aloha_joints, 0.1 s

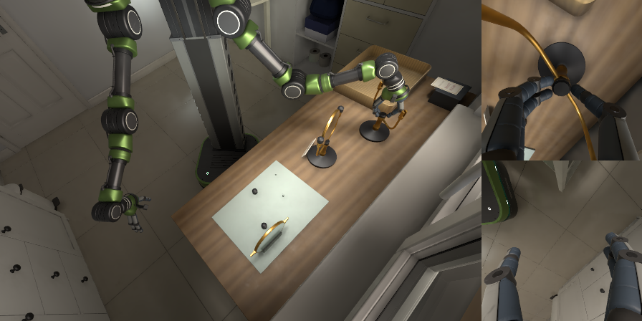R joints -1 51 24 0 -115 1, 646 -212 -10, 0 0 -100, 100 0 0, 126, tips 0 -75 146, 12 74 147, -12 74 147. L joints 84 32 81 10 -75 167, 167 845 127, 0 0 -100, 35 94 0, 26, tips 0 23 145, 12 -21 147, -12 -21 146. Torso joints 566. Base. Camera 948 405 946, -53 -17 -83, -11 98 -13
[1.464, 0.560, 1.419, 0.166, -1.301, 2.907, 0.21, 0.000, 0.023, 0.145, 0.012, -0.021, 0.147, -0.012, -0.021, 0.146, -0.012, 0.890, 0.414, 0.008, -2.002, 0.012, 1.00, 0.000, -0.075, 0.146, 0.012, 0.074, 0.147, -0.012, 0.074, 0.147, 0.566, 0.000, 0.000, 0.000]

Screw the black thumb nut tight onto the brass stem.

[1.481, 0.566, 1.408, 0.265, -1.328, 2.758, 0.15, 0.000, 0.016, 0.143, 0.012, -0.015, 0.145, -0.012, -0.016, 0.145, -0.012, 0.888, 0.417, 0.009, -2.004, 0.012, 1.00, 0.000, -0.075, 0.146, 0.012, 0.074, 0.147, -0.012, 0.074, 0.147, 0.566, 0.000, 0.000, 0.000]
